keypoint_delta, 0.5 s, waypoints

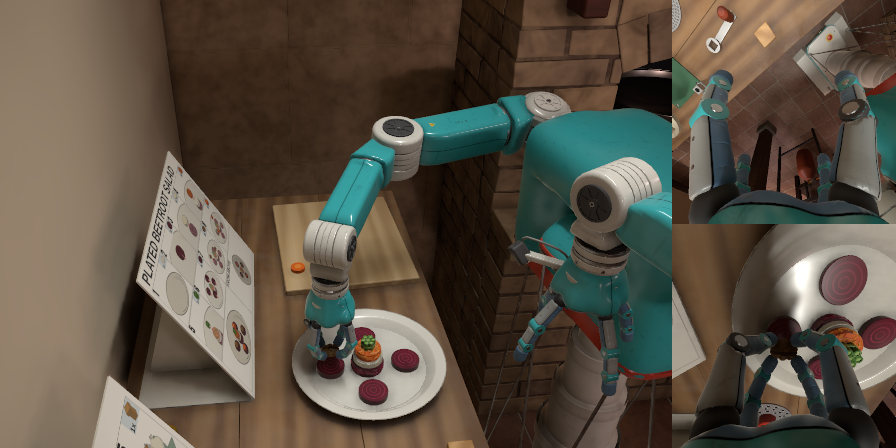R -7 777 819, 0 100 0, 79 0 -62, 27, tips 0 -20 123, 19 0 123, 0 20 123, -19 0 123. L 298 558 595, 0 100 0, -24 0 97, 126, tips 0 73 123, 73 0 123, 0 -73 123, -73 0 123. Base. Camera 835, 0 54 84, 100 0 0

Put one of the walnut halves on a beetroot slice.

R500528498510501488491501514t500503499i496500498m500495498r504500498 L500500500 B500500500
